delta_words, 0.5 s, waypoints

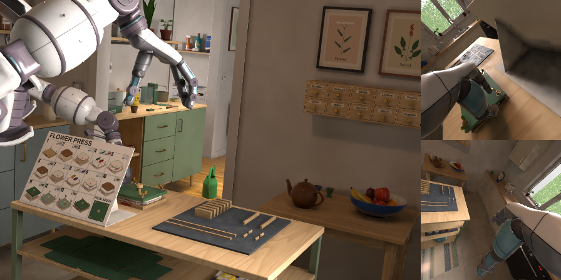R -111 155 1305, 1 100 -1, 94 -1 33, 119, tips 21 -14 152, 30 130 154, 6 130 155. L -333 607 2173, 0 100 0, -71 -1 70, 20, tips 22 -30 153, 22 -86 155, 8 -54 93. Base. Camera 687, 2 18 98, 100 -8 0

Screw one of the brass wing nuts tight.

R right 0 tipleft 1t500500500i500500500m500500500 L right 1 near 13 tipright 1 open 1t500499499i499498500m500500500 B500500500
